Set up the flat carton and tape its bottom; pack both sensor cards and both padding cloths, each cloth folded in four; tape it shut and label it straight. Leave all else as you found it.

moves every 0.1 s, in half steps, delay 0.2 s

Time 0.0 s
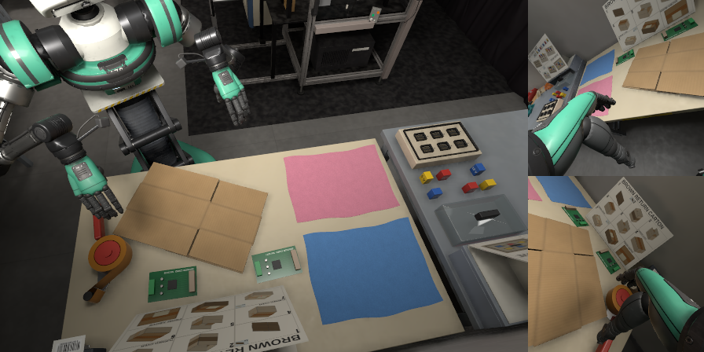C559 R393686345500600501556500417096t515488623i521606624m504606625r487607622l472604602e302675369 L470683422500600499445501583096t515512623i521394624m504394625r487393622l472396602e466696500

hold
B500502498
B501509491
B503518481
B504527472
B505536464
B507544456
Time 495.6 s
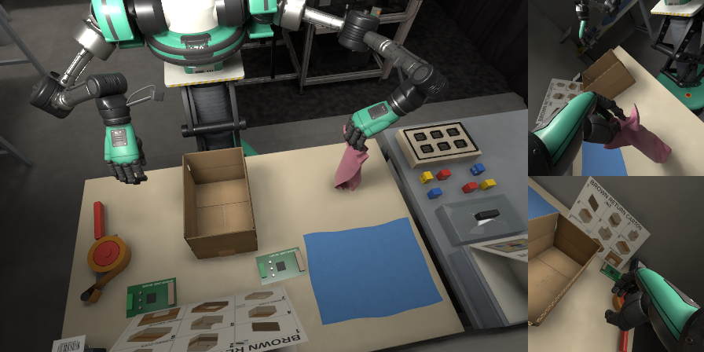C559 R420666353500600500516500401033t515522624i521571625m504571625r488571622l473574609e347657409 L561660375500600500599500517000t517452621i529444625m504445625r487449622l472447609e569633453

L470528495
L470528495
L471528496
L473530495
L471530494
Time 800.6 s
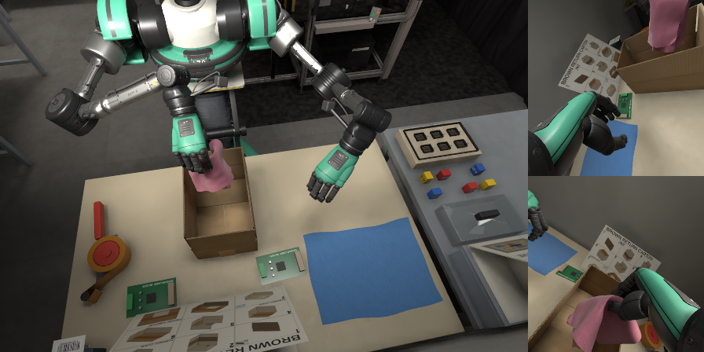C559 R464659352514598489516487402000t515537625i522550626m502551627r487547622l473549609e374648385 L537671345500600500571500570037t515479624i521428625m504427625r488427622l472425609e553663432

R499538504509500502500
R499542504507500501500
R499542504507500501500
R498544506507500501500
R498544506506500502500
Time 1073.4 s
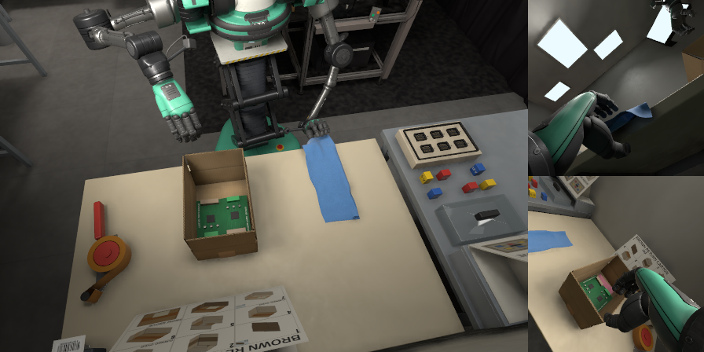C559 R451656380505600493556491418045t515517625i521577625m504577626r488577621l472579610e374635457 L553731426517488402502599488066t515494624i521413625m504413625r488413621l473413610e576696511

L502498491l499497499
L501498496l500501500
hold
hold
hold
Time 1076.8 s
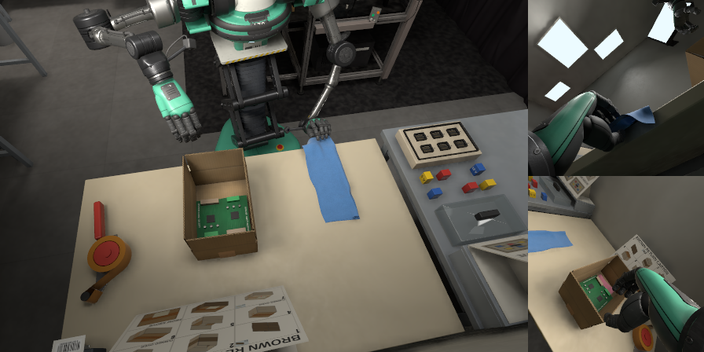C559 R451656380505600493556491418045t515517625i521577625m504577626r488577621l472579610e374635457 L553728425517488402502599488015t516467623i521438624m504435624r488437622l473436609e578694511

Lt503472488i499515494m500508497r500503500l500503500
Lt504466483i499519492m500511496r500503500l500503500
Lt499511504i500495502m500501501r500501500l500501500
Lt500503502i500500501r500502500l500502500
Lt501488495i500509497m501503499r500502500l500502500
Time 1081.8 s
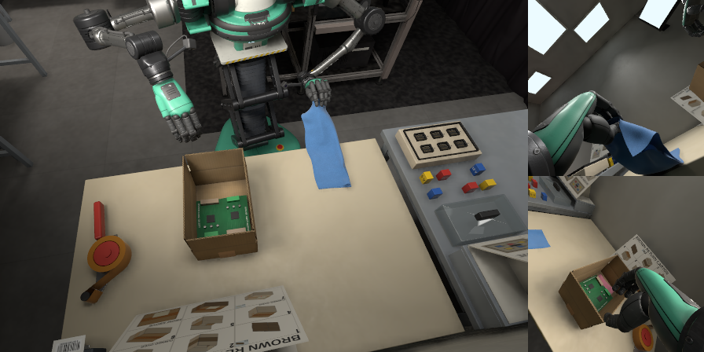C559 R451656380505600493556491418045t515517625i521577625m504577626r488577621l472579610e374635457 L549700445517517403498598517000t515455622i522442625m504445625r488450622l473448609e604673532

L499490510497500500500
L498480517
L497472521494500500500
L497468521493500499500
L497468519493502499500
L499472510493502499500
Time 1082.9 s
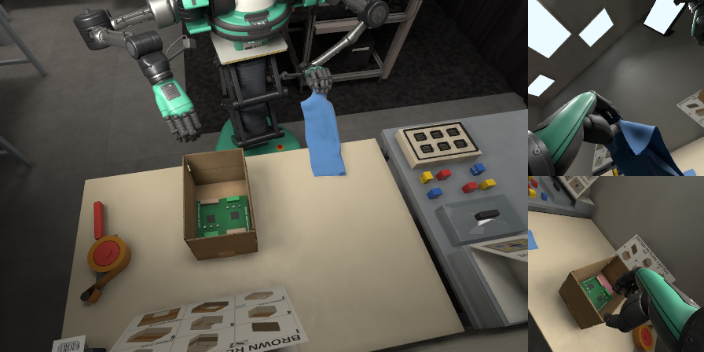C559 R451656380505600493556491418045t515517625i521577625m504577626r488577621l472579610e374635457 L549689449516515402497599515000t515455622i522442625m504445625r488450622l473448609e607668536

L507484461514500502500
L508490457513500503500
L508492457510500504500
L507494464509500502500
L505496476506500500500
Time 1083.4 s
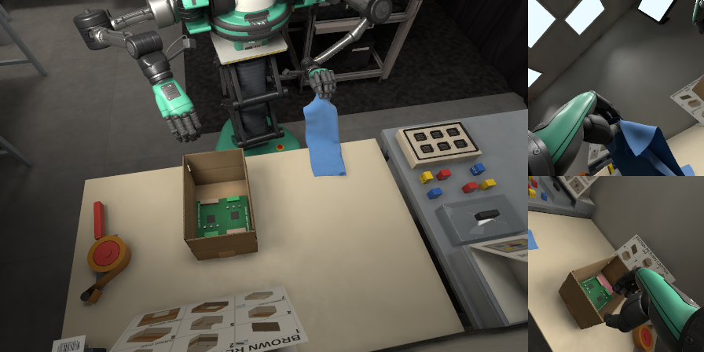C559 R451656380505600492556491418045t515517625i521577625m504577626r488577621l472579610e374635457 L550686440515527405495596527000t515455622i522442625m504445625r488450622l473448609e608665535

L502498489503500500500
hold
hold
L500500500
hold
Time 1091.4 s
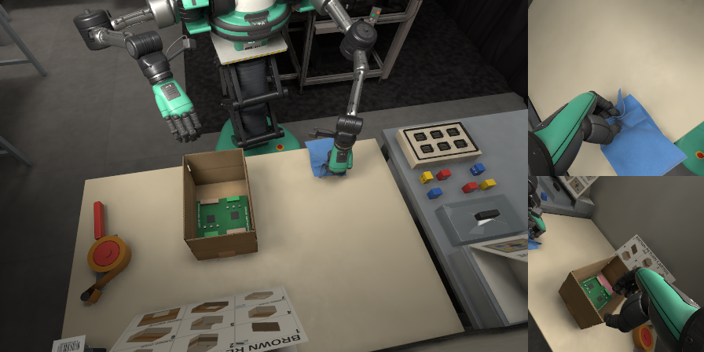C559 R451656380505600493556491418045t515517625i521577625m504577626r488577621l472579610e374635457 L557720395498585553498447585000t515454622i522442626m503445625r488450622l473448609e578654472

hold
hold
L500500500
L500500497t504478489i498518493m501507497r500498500l499498500
Lt501498498i499506497m501499499r500492500l500494500
L500500497t500509502i499501499m501498500l499493500
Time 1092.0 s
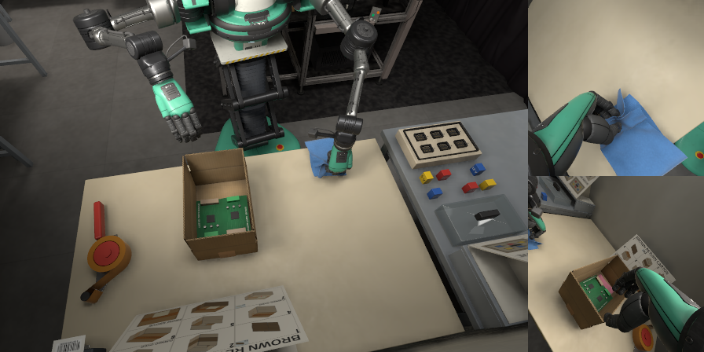C559 R451656380505600493556491418045t515517625i521577625m504577626r488577621l472579610e374635457 L557720395498585553497447585000t515454622i522442626m503445625r488450622l473448609e578653471

L500500497t500517503i499494500m500492501r500489500l500492500
L498500496t501513503i500497500m500496501r500496500
L500498497t500512501i500492500m500493500r500493500l500492500
L500498497t500507500i500493500m500493500r500493500l500491500
Lm500494500
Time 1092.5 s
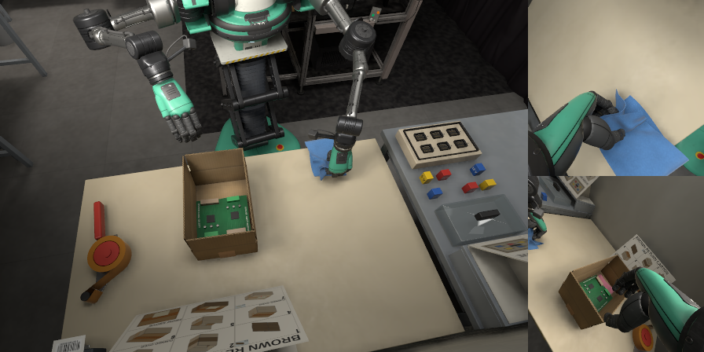C559 R451656380505600493556491418045t515517625i521577625m504577626r488577621l472579610e374635457 L557721394498585553498447585016t515469625i521439625m504438626r488438622l473438609e577654471

Lt500502500
hold
L500500500
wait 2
L502500491
L503498481t500501500i500499500m500499500r500499500l500499500
L502496470
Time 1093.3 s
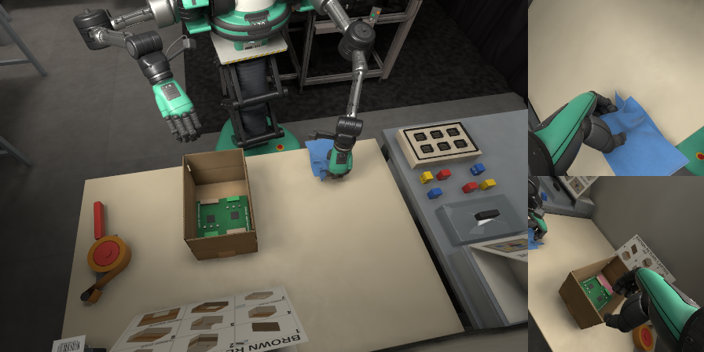C559 R451656380505600493556491418045t515517625i521577625m504577626r488577621l472579610e374635457 L557721394498585553498447585028t515475624i521432625m504432626r488432622l473430609e576653470

L502496464r500499500l500499500
L502496464498502499500r500499500l500499500
L502492467496502499500
L502482470491500498500
L502474473489500498500t500502500i500499500m500498500r500499500l500499500
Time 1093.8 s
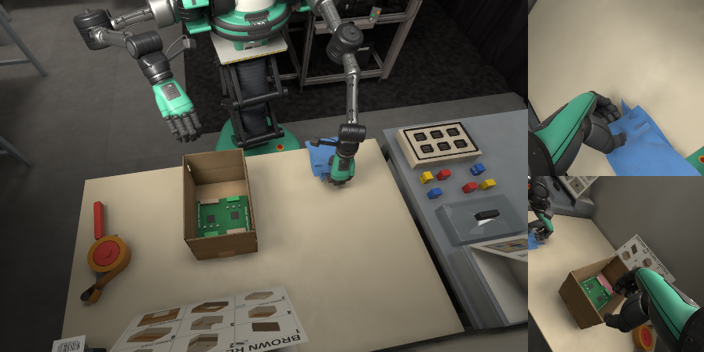C559 R451656380505600493556491418045t515517625i521577625m504577626r488577621l472579610e374635457 L558720386498585553498447585030t515475624i521431625m504431626r488430622l473428609e563652464

L503472481484498497500
L502472494480498499500t501500500m500500499r499500500
L503470505477498499500t500502500i500498500m500499500r500498500l500498500
L501466508476498500500t501500500i500499500m500499500r500499500l500499500
L498464511476498500500t500503500i500498500m500497500r500498500l500498500e574490540
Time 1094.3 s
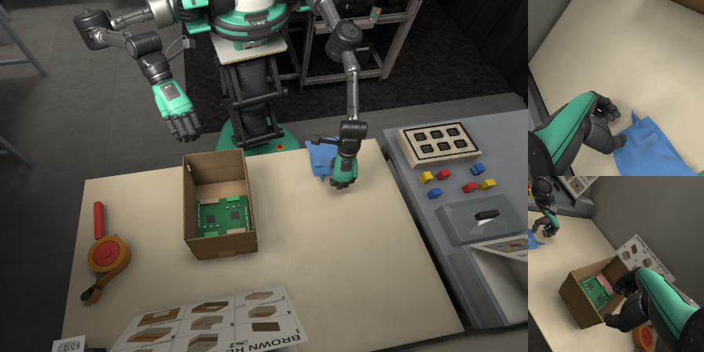C559 R451656380505600493556491418045t515517625i521577625m504577626r488577621l472579610e374635457 L558714380500590543497457590032t515477624i521430625m504429625r487429622l473427609e567650465

L498466514479498500500t500501500i500499500m500499500r501500500l499500500
L499472513483498501500t500502500i500498500m500498500r500498500l500498500
L501480511489498501500
L501486508494498500500
hold
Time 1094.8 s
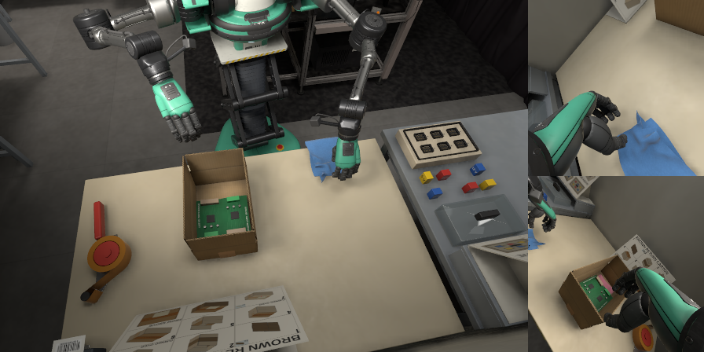C559 R451656380505600493556491418045t515517625i521577625m504577626r488577621l472579610e374635457 L558706382499597524495476597036t515479624i521428625m504428625r488427622l472426609e585648475

hold
L500500500500500500500
hold
hold
L499496507494500500500t500501500i500499500m500499500r500499500l500499500
L499490520487500499500i500499500m500501500r500500499l499500500
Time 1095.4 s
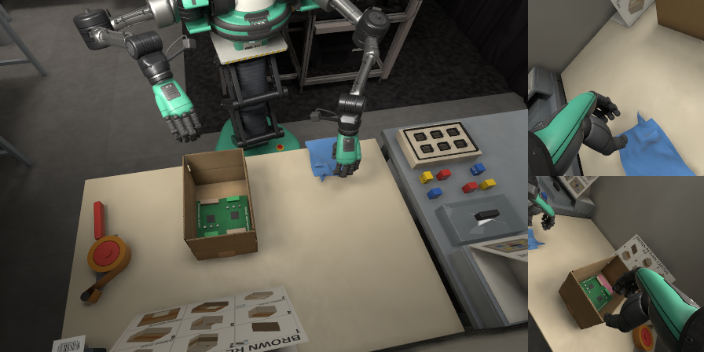C559 R451656380505600493556491418045t515517625i521577625m504577626r488577621l472579610e374635457 L558704383499598521494479598038t515479624i521427625m504426625r487426622l473424609e587648477

L498484538479498497500t500503500i500498500m500498500r500498500l500498500
L496478550470498498500t500501500i500500499m500499500r500499500l500499500
L495478557466498497500t500504500i500497500m500496500r500496500l500496500
L494482559464498498500t500501500i500499500m500499500r500499500l500499500
L494488559466498497500t500504500i500496501m500496500r500496500l500496500
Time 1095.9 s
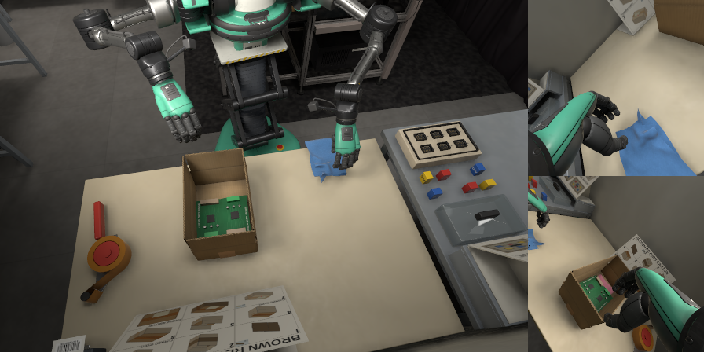C559 R451656380505600493556491418045t515517625i521577625m504577626r488577621l472579610e374635457 L558702389500600506492494600041t515481624i521425625m504425625r487425621l473423609e597648486

L494494556466498497500t500501500i500499500m500500499r500500501l499500500e536508571
L494500556466498497500t500504500i500496500m500496500r500497500l500496500
L494504559466498497500t501500500i500500499m500500501r500501500l500500499
L494506559466500497500t500504500i500496500m500496500r500496500l500496500
L494506559466500497500t500501500i500500501m500500499r500499500l500499500
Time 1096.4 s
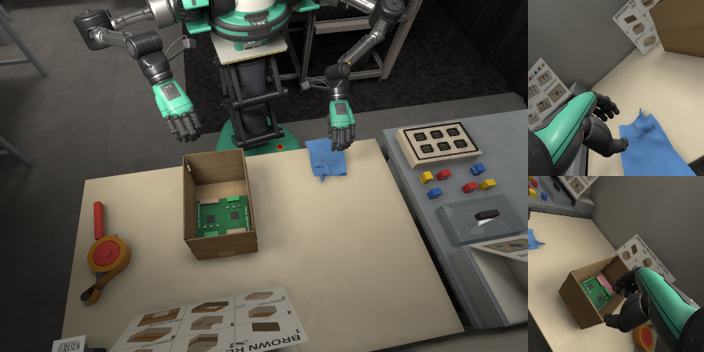C559 R451656380505600493556491418045t515517625i521577625m504577626r488577621l472579610e374635457 L557699403503597474491526596048t515484624i521422625m504422625r487422622l472420609e608651505

L494510556464500495500t500504500i500496501m500496500r500495500l500497500
L494512553464498495500t500501500i500500499m500499500r500499500l500499500
L495514551464498495500t500504500i500496499m500496500r500496500l500497500
L495514549464500495500t500501500i500499500m501500500r500500499l500499500
L495518546464500495500t500503500i500496500m500497500r500497500l500497500
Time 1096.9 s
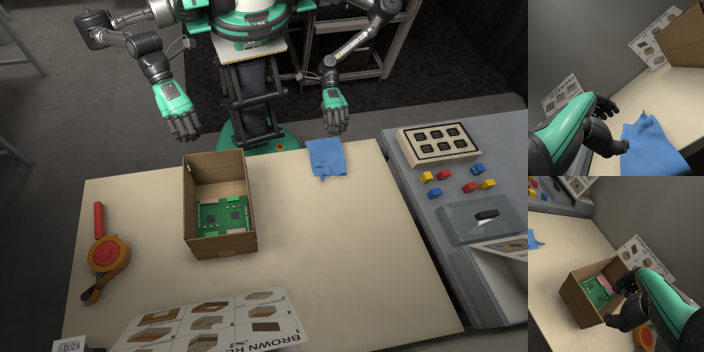C559 R451656380505600493556491418045t515517625i521577625m504577626r488577621l472579610e374635457 L556700417506583445491555583055t515488624i521419626m504418625r487417622l472416609e611656523

L496522541464498495500t500501500i500500501m500499500r500499500l500499500e493520523
L498530538466498494500t500503500i500497500m500497500r500497500
L498536536466498494500t500501500i499500500m500499500r500499500l500499500
L495544536466500494500t500503500i500498500m500498500r500498500l500498500
L495548533463500494500t500501500i500499500m500499500r500499500l500499500
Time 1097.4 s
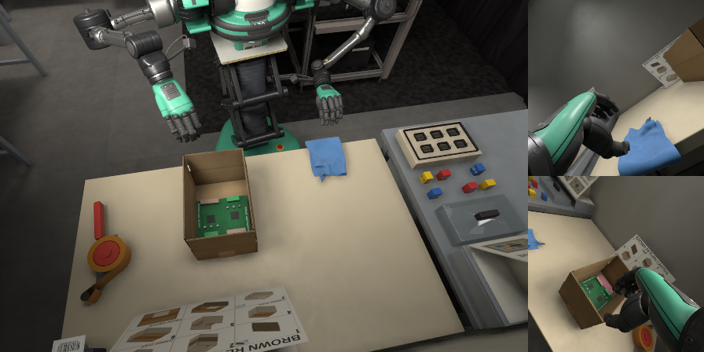C559 R451656380505600492556491418045t515517625i521577625m504577626r488577621l472579610e374635457 L555703428509561422492579561061t515491624i521415626m504415625r487415622l472413609e609661531

L495550530463500494500t500502500i500498500m500498500r500498500l500499500
L495552527464498495500r500499500
L496550523464498495500t500502500i500498500m500498500r500498500l500499500
L497550521464500495500i500499500r500499500l500499500
L497550519466500494500
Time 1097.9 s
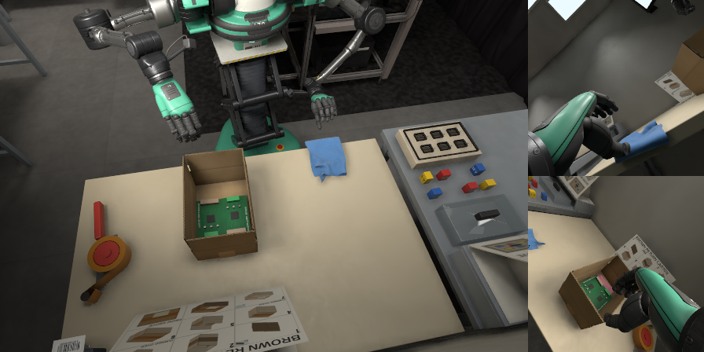C559 R451656380505600493556491418045t515517625i521577625m504577626r488577621l472579610e374635457 L554714435512533406496595532065t515493624i521413626m504413625r487412622l472410609e603674530

L497552516466500494500
L497548513467500495500
L499546510471500496500
L499536507479500497500
L499528504484500497500
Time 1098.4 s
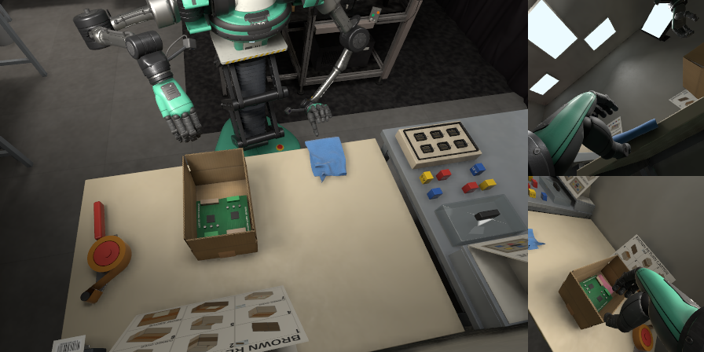C559 R451656380505600492556491418045t515517625i521577625m504577626r488577621l472579610e374635457 L553726440513501401500600501068t515494624i521412626m504412625r487412622l472410609e590689524

L500516503490498499500
hold
hold
hold
L501500496
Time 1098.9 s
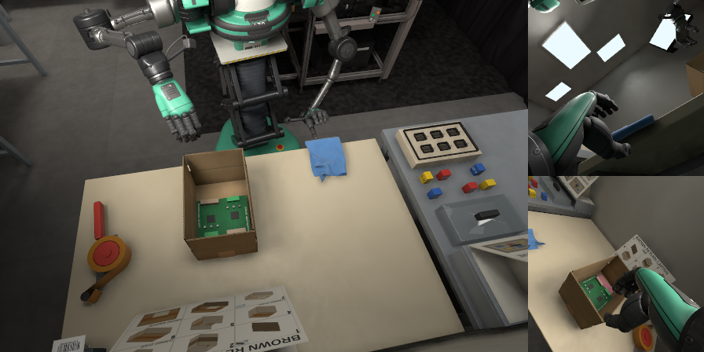C559 R451656380505600493556491418045t515517625i521577625m504577626r488577621l472579610e374635457 L553731441513487402501599487068t515494624i521412626m504412625r487412622l472410609e581695520

L502500491
L502500489
L502500489
L502498489
L502498489501500498500
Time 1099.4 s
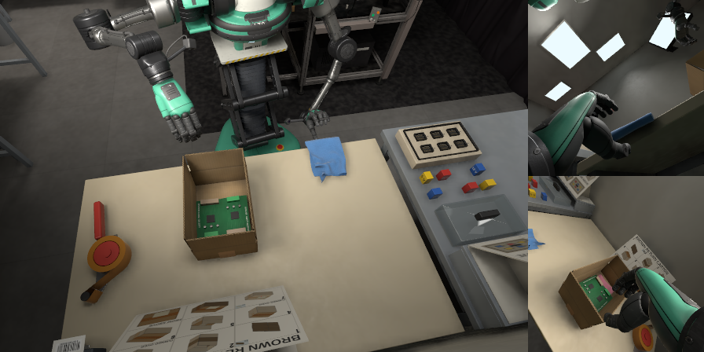C559 R451656380505600493556491418045t515517625i521577625m504577626r488577621l472579610e374635457 L554732439513487402501599487068t515494624i521412626m504412625r487412622l472410609e581695520

L502498489
L502498489
L502498489
L502498489
L502498489
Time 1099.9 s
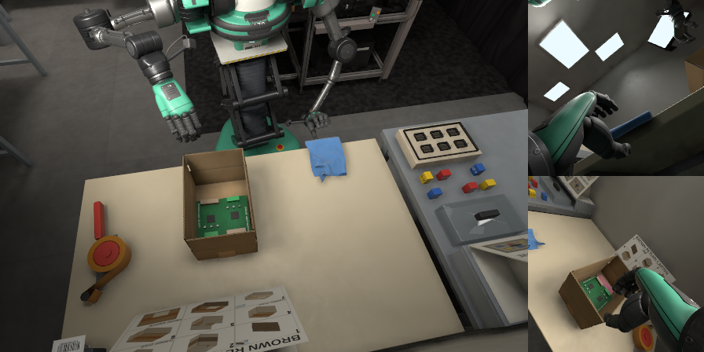C559 R451656380505600493556491418045t515517625i521577625m504577626r488577621l472579610e374635457 L554731436513488402502599488068t515494624i521412626m504412625r487412622l472410609e581695518

L502496489
L502496489
L502498489
L502498489
L502496489502500501500
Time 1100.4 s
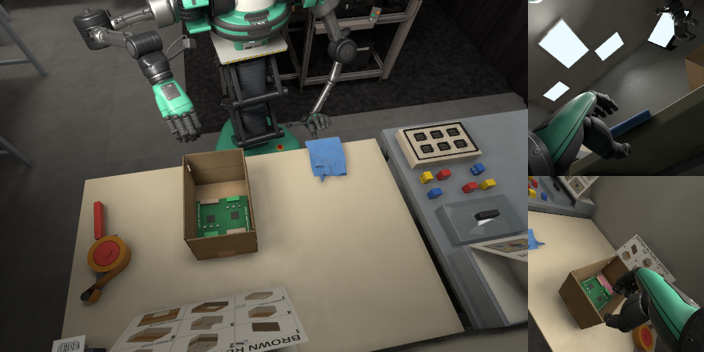C559 R451656380505600493556491418045t515517625i521577625m504577626r488577621l472579610e374635457 L555731433513488402502599488068t515494624i521412626m504412625r487412622l472410609e580695517

L502496489
L504496490
L502496489
L501496490t500499500r500502500l500502500
L501494490t501490500i500504500m500503500
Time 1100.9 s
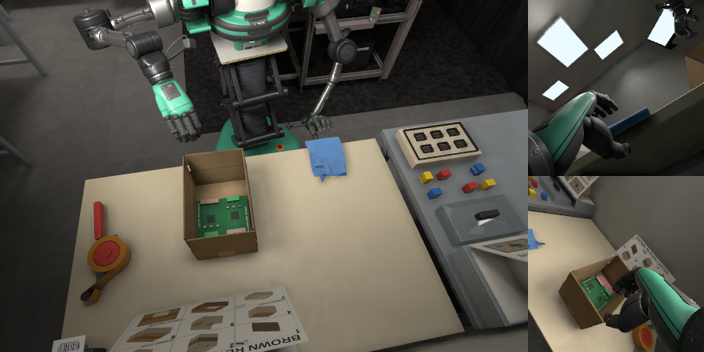C559 R451656380505600493556491418045t515517625i521577625m504577626r488577621l472579610e374635457 L555730430513488402501599488068t515494624i521412626m504412625r487412622l472410609e580695516

L502492491t500499500i500499500m500501500
L502492491t501489500i500506500m500504500
L502494491t500503500i501500500m500501500
L502494491l499495498
L502492491t499503500i500501500m500502500r500503500l499500499
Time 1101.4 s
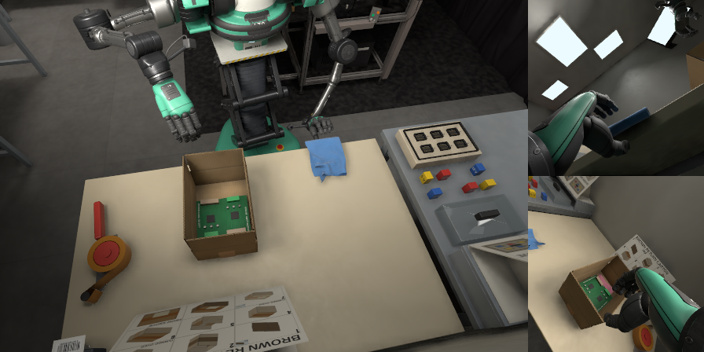C559 R451656380505600493556491418045t515517625i521577625m504577626r488577621l472579610e374635457 L556728428513488402501599489057t516487625i521416626m504415625r487413622l473415610e580694515

L501488493l499500499
L501488496l500503500
L501488496l499497499
L501488496
L500488497t500497500i500504500m500504500r500504500l499494498
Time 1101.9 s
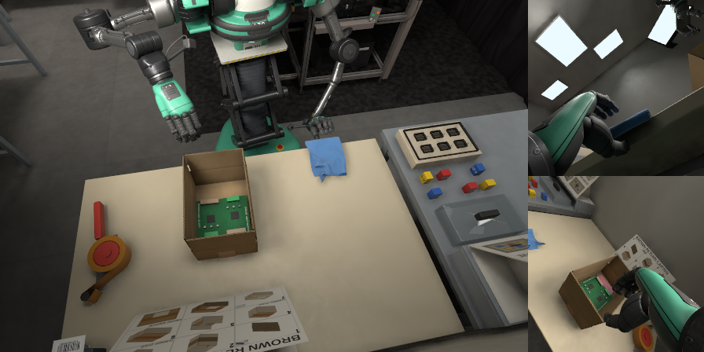C559 R451656380505600493556491418045t515517625i521577625m504577626r488577621l472579610e374635457 L556726426513488402501599489058t515490625i521417626m504417625r487416622l474420611e581693514

L500488500t500496500l499495498
L500488500t500498500i500501500m500501500l499498498
L500488500t501487498i500506499m500503499l499501498
L500488500t500500499i500501500m499500500r500501500l499496498
L500488500t500501500m500501500l499500499
